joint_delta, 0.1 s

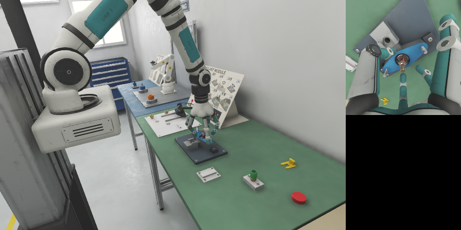R joints -13 43 113 0 23 11, 520 110 65, 0 0 -100, 100 3 0, 65, tips 0 -40 147, 103 -34 137, 24 32 147, -24 33 147, -104 -34 136. Torso joints 831. Base. Camera 161 -628 515, 27 88 -40, 94 -33 -11

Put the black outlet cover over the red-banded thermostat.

R458474485499542544501t500500500i508497493m500500500r500500500l493499494 B500500500
